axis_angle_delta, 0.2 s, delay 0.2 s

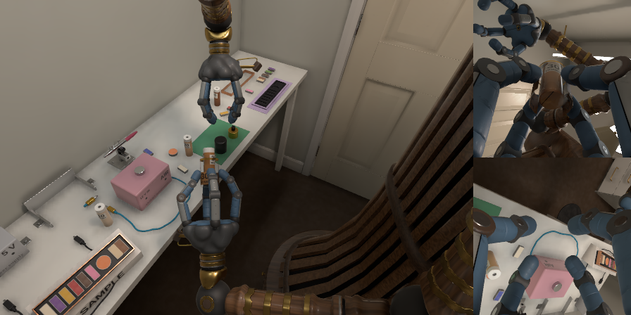R 508 -189 1006, -12 51 -85, 61 71 34, 58, tips 0 -39 179, 39 0 179, 0 38 179, -39 0 178. L 501 50 1008, 17 -80 57, 95 30 14, 38, tips 0 28 177, 29 -1 178, -1 -29 178, -28 0 178. Base. Camera 395 495 1548, 6 -69 -72, -99 -12 3

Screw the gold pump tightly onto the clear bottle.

right position: -0.8 -8.5 -4.4; rotation: -0.96 -0.25 0.08 16.0; gripper: 5.7; thumb: 0.0 0.0 0.0; index: 0.0 0.0 0.0; middle: 0.0 0.0 0.0; ring: 0.0 0.0 0.0
left position: 0.0 0.0 0.0; rotation: -0.99 -0.11 -0.06 0.1; gripper: 2.3; thumb: 0.0 -2.7 -1.6; index: -4.0 0.0 -2.6; middle: 0.1 4.0 -2.6; ring: 3.8 0.0 -2.6
base: 0.0 0.0 0.0
